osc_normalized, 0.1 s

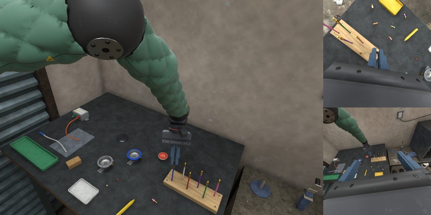R 635 -120 560, 53 78 -34, 84 -55 5, 110. L 788 342 142, -8 -49 -87, -98 18 -1, 7. Camera 648 -154 727, 12 83 -54, 99 -11 6

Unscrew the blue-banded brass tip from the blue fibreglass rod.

[-0.001, -0.004, 0.000, 0.000, 0.000, 0.000, -1.00, -0.003, -0.007, 0.001, -0.006, 0.002, 0.355, 1.00]
